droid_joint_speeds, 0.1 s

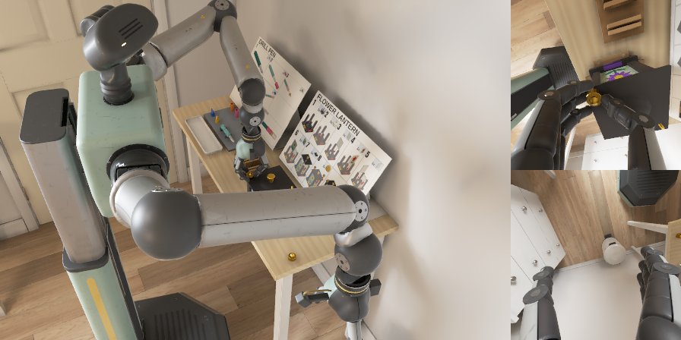R joints -5 127 -3 105 -70 33 22, 413 -531 354, 0 0 -100, 0 100 0, 126, tips 0 -75 145, 23 74 147, 0 74 147, -23 74 147. L joints 106 35 -121 127 -65 -1 -13, 395 159 150, -2 0 -100, 98 -19 -2, 19, tips 0 16 144, 23 -12 145, 0 -20 147, -23 -11 145. Torso joints 759. Base. Camera 135 -968 1209, 18 72 -67, 97 -24 0

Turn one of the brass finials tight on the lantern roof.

[-0.01, -0.02, 0.00, 0.01, 0.01, -0.02, 0.02, 0.00, 0.000, 0.000, 0.000, 0.000, 0.000, 0.000, 0.000, 0.000, 0.000, 0.000, 0.000, 0.000, 0.08, -0.10, -0.15, -0.02, 0.11, 0.02, -2.21, 0.97, 0.000, 0.009, 0.009, 0.000, 0.000, 0.000, 0.000, 0.000, 0.000, 0.000, 0.000, 0.000, 0.011, 0.000, 0.000, 0.00]
